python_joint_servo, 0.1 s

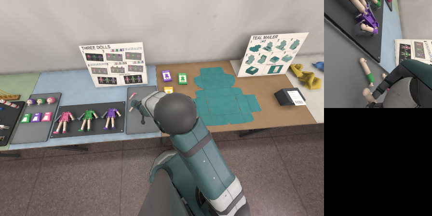R joints -90 49 106 -18 -35, 63 595 846, 34 18 -92, -46 89 0, 2, tips 15 35 124, 16 60 125, 6 44 67. Torso joints 673. Base. Head 53 66. Camera -25 221 1601, 24 33 -91, 80 -60 0
arm.servo_j([-1.577, 0.858, 1.852, -0.316, -0.612])
arm.gripper.move(0.002)
arm.move_thumb(0.015, 0.035, 0.124)
arm.move_index(0.016, 0.060, 0.125)
arm.move_middle(0.006, 0.044, 0.067)
torso.move(0.673)
base.move(0.000, 0.000, 0.000)
head.move(0.930, 1.151)

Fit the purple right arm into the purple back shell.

arm.servo_j([-1.572, 0.823, 1.785, -0.211, -0.616])
arm.gripper.move(0.000)
arm.move_thumb(0.016, 0.040, 0.123)
arm.move_index(0.017, 0.056, 0.124)
head.move(0.929, 1.150)
